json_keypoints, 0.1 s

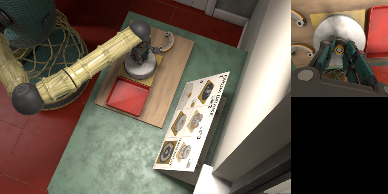R 697 38 125, 0 0 -100, -18 -98 0, 27. Camera 1115 -612 1766, -17 29 -94, 85 53 1
{"arm": {"points": [696.9, 37.6, 245.2, 701.3, 60.8, 125.2, 692.9, 14.3, 125.2]}}

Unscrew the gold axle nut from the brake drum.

{"arm": {"points": [697.1, 37.4, 246.0, 711.4, 56.2, 126.0, 683.2, 18.3, 126.0]}}
